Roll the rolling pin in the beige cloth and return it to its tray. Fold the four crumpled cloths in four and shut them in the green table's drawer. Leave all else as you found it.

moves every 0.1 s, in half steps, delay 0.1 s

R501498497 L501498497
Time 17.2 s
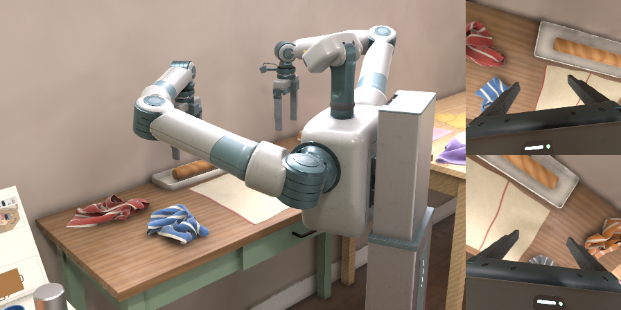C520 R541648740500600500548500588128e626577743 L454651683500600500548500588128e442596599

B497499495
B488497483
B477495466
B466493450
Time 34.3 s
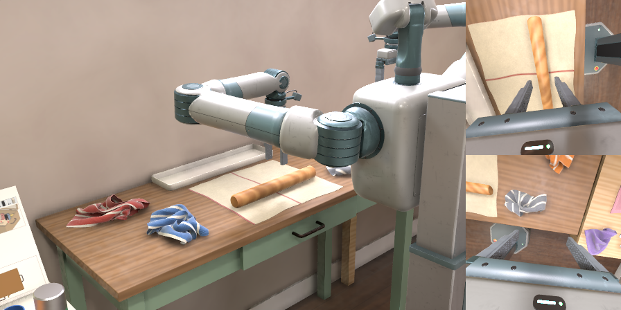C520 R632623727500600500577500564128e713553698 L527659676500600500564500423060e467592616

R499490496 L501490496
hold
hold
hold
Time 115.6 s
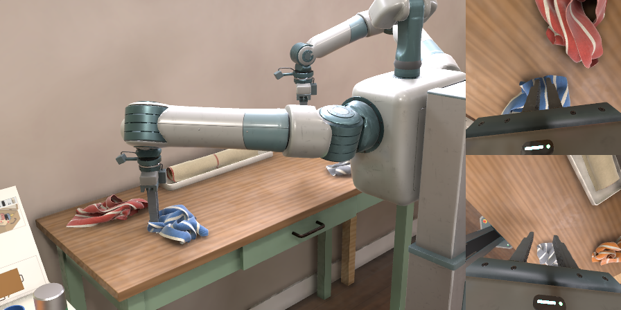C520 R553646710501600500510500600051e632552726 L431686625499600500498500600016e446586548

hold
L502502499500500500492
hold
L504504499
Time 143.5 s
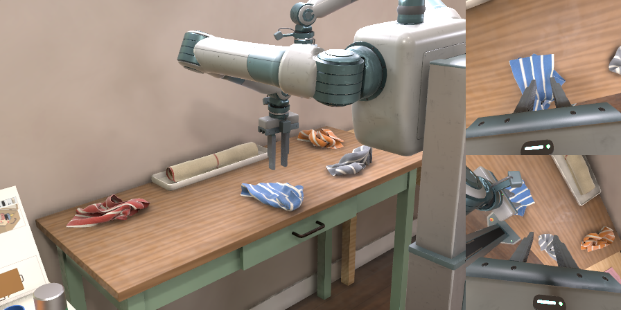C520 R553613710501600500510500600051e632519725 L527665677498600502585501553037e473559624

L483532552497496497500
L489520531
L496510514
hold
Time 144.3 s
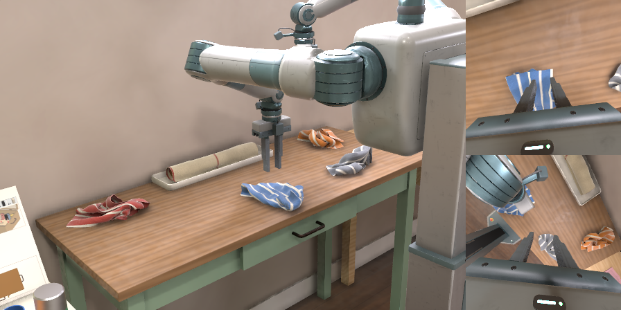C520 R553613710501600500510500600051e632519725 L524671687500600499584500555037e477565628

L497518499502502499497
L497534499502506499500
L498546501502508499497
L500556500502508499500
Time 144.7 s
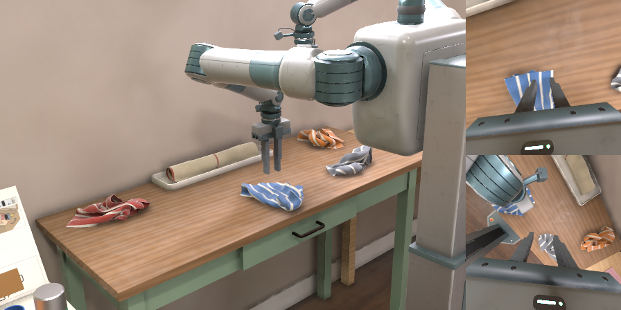C520 R553613710501600500510500600051e632519725 L524675688500600500584500553033e477567628

L500556500503508501500e514538510
L500550500
L500538500503506501500
hold
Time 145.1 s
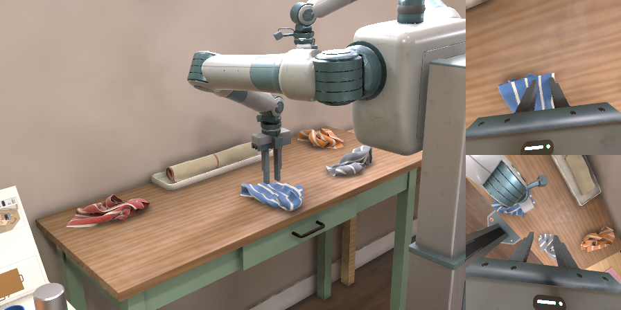C520 R553613710501600500510500600051e632519725 L524683688500600501587500550033e478573629

L499510498500502500500
hold
L501500497500500500497
L501498496500500500509
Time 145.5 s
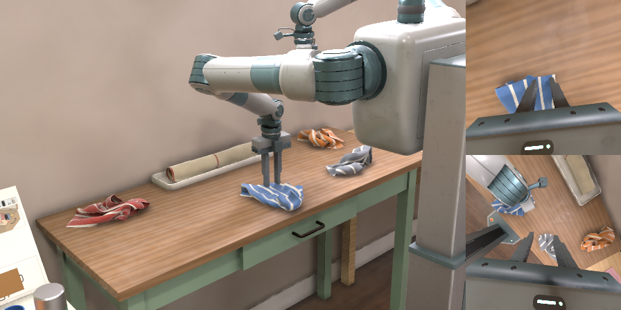C520 R553613710501600500510500600051e632519725 L524686688500600501587500549033e479575630

hold
hold
L499498498
hold
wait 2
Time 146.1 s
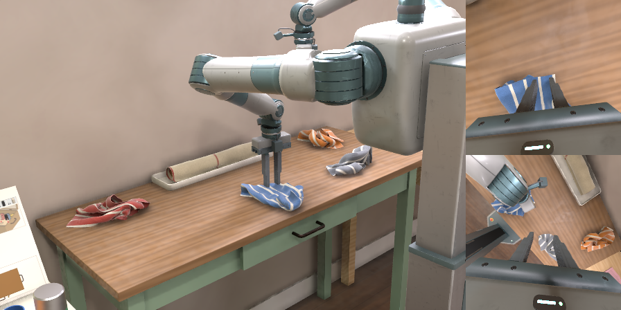C520 R553613710501600500510500600051e632519725 L524686688500600501587500549032e479575630

hold
L501502497
L501504497
L501506497
L499506496500500500493
L497506497
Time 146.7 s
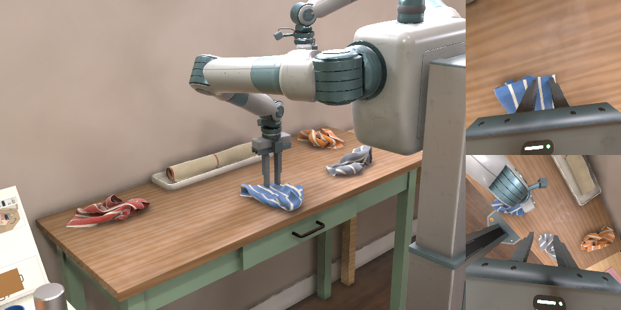C520 R553613710501600500510500600051e632519725 L524687688500600500587500549032e479576630

L496508495500500500494
L496508493
L496506493500500500493
L493506492
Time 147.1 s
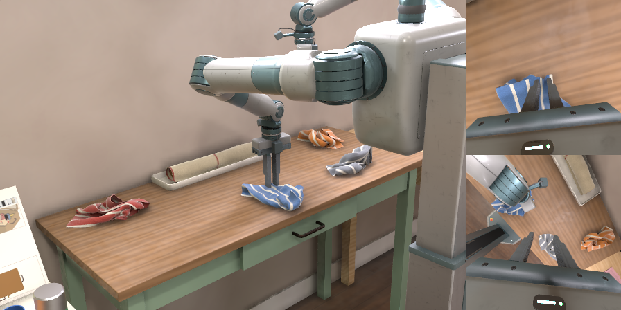C520 R554613710501600500510500600051e632519725 L524687688500600501587500549019e479576630

L496504493500500500496
L493504492
L495504491500500500495
L495504491
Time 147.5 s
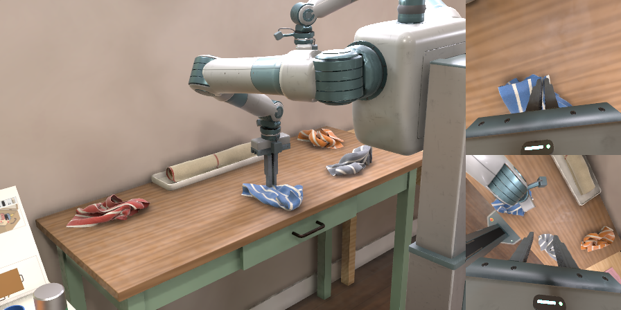C520 R553613710501600500510500600051e632519725 L523687688500600501587500549007e478576629

L496504493
hold
hold
hold
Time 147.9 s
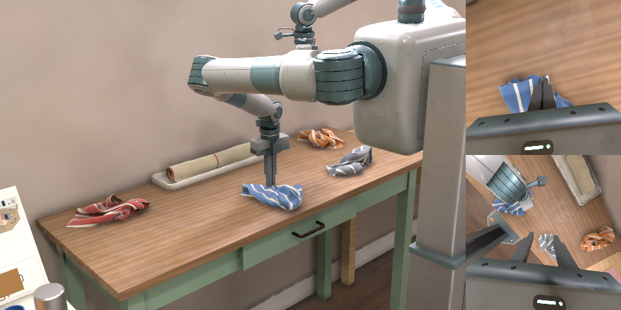C520 R553613710501600500510500600051e632519725 L522687687500600501587500549003e478576628

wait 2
L496498495502500499500
L496492493501500497500
L494480494503500497500
L494468494503500495500
L494460494504500494500
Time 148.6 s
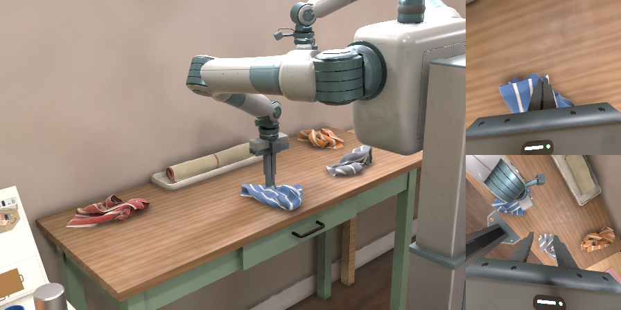C520 R553613710501600500510500600051e632519725 L522686687501600501587499549003e477576627

L496460493504500494500
L496460495504500494500
L494460496504500494500
L494464496503500495500
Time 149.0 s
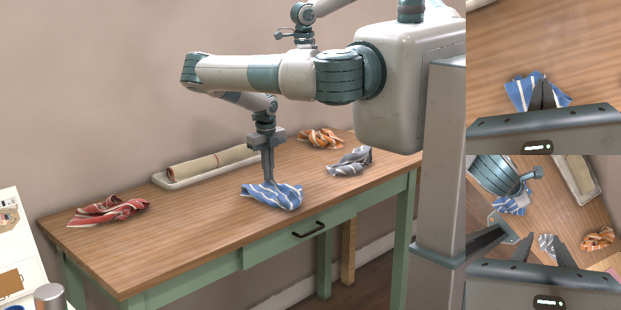C520 R553613710501600500510500600051e632519725 L521680686504600504587495549003e473572624

L496472495503500495500
hold
hold
L499496498
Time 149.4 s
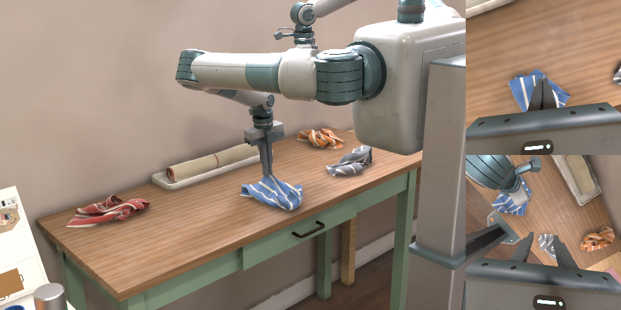C520 R553613710501600500510500600051e632519725 L520675686506600505587492549003e470570621

hold
hold
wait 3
L491486492503500497500
L481472487504500494500e479486475
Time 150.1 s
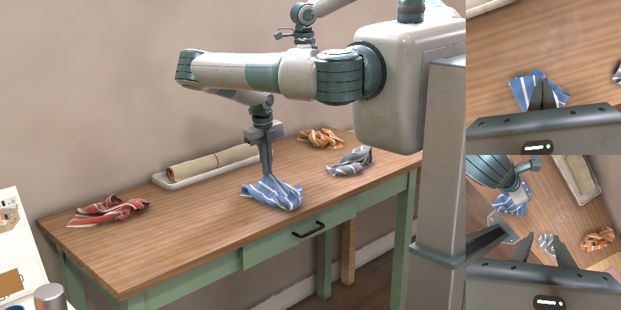C520 R553613710501600500510500600051e632519725 L520675686507600505587492549003e470570621

L462454481508500491500e460476450
Re494506502 L449442473509500489500e450470430
L439440469510500486500e440474414
L436446466512500486500
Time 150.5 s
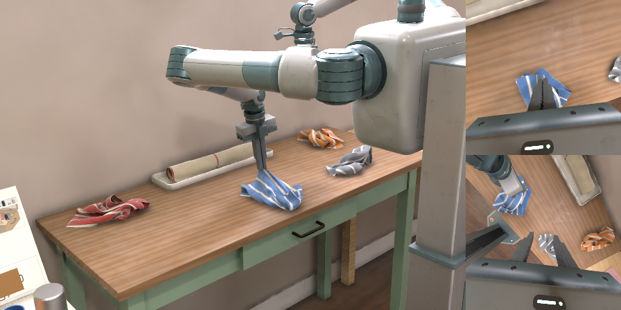C520 R553613710501600500510500600051e632519725 L514668683511599509586486548003e465566614

L432458467512500486500
L432470467512502486500
L428482467513504483500
L427492465515506482500
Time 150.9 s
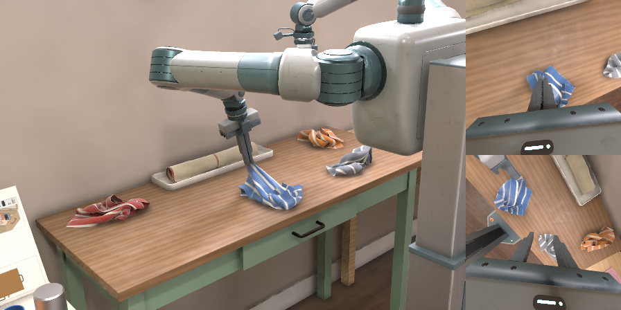C520 R553613710501600500510500600051e632519725 L503662678519597516585476546003e456564599

L423500464517506482500e464532396
L420504463518506484500e470530402
L419508464518506484500
L419510465518508484500
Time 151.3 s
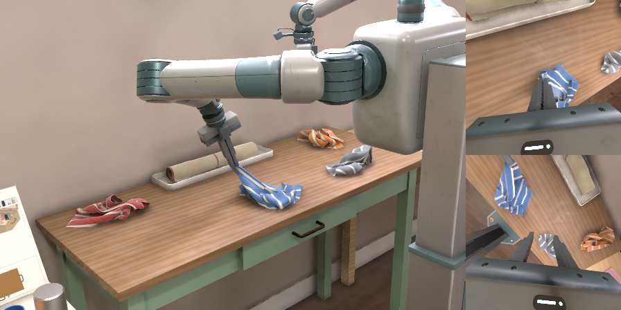C520 R553613710501600500510500600051e632519726 L491662673529593524584463541003e450568582

R502498499 L422510469518508484500
L424512472518508486500
L426518474517506486500
L427526476515506489500
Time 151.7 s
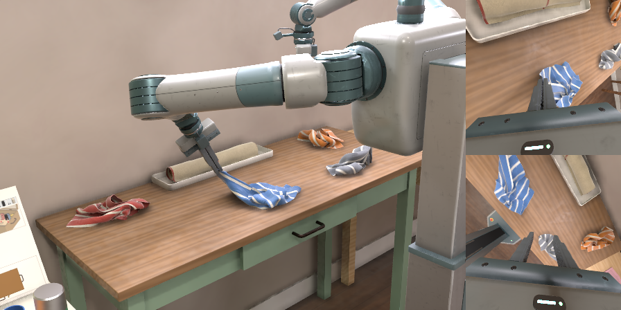C520 R553613710501600500510500600051e632519725 L478664668538587531582452533003e447575568

L428534479516506491500
L431542481516506491500
L432550484514506491500e510552492
L434554486514506491500
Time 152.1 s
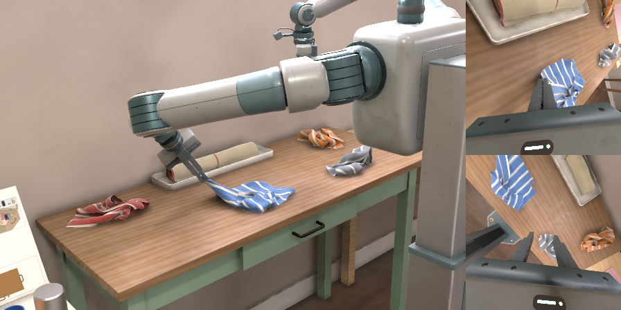C520 R553613710501600500510500600051e632519725 L466669664545581537579445526003e448583561

L444550489513506494500
L458542493511504494500
L475526495
hold
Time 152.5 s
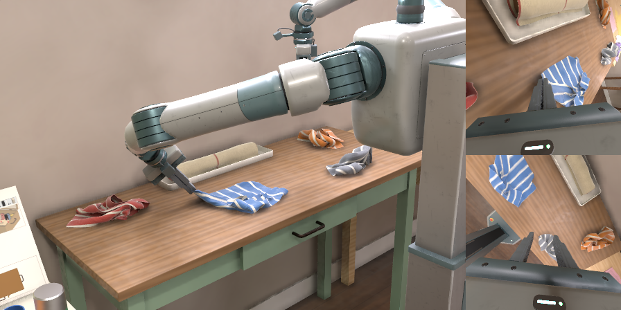C520 R553613710501600500510500600051e632519726 L457678663550577541577440519003e449591561

L497502499
hold
L502498499
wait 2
L504498499500502500500
L504496501
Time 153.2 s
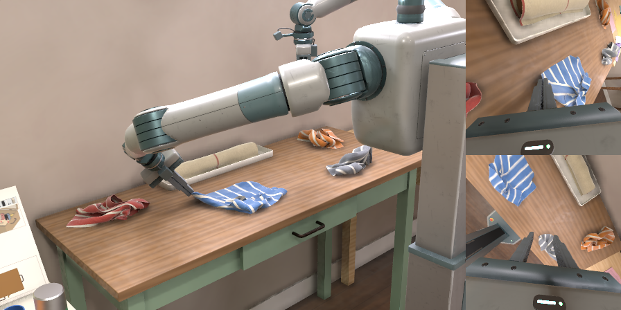C520 R553613710501600500510500600051e632519725 L456679663550576541577439519003e450593561

hold
hold
hold
R490510495499506503497
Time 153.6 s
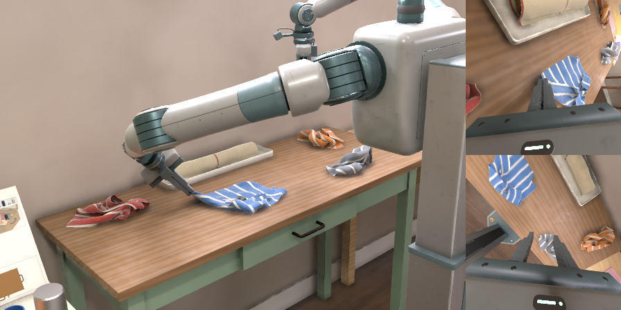C520 R553613710501600500510500600051e632519725 L456679663550576541577439518003e450593562

R475524489499512503500
R453546480497520503500
R437562474495526504500e424532500
R425572470494530506500e415536496
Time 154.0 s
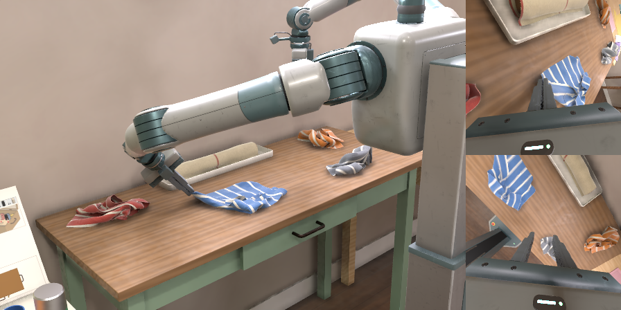C520 R548618708500600499517501599048e629521726 L456678663550576541577439518003e450593562

R423578471494532506496e415544496 L502498499
R425580470494532506500
R427580469494532506500
R429582471494534506500
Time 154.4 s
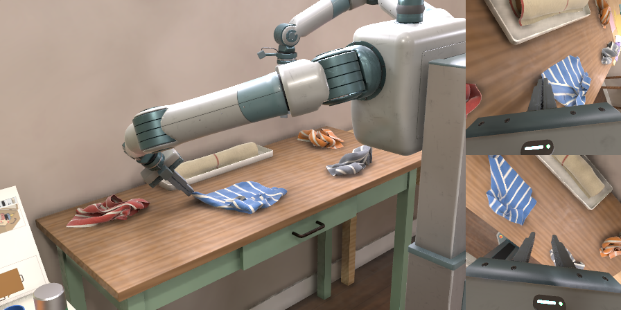C520 R536631703497600495534505594044e615527725 L456679663550576541577439518003e450593562

R431584470494534506497
R432584472494534506500e426560486
R434586473496532506500e427560484
R436586472496532506500e428558479
